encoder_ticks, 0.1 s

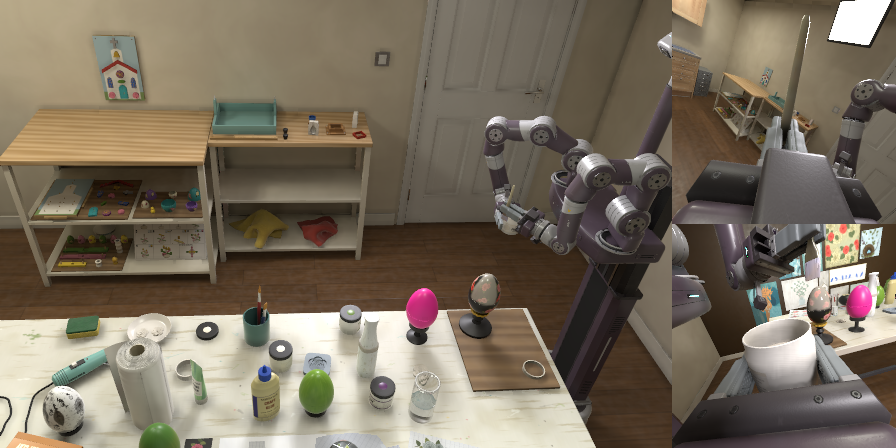R joints 27 65 25 114 -106 -81 157, 296 -72 196, 16 99 -3, 99 -16 1, 73. L joints -4 -3 82 105 -45 -100 12, 382 12 341, 66 -74 12, -74 -62 25, 10. Torso joints 908. Base. Camera 1141 1534 1407, -9 -80 -59, -100 8 5
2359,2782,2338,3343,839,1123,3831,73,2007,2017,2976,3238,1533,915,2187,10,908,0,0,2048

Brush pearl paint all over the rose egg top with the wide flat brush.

2359,2785,2338,3341,839,1123,3830,63,1926,2006,2966,3238,1476,951,2129,0,910,0,0,2048
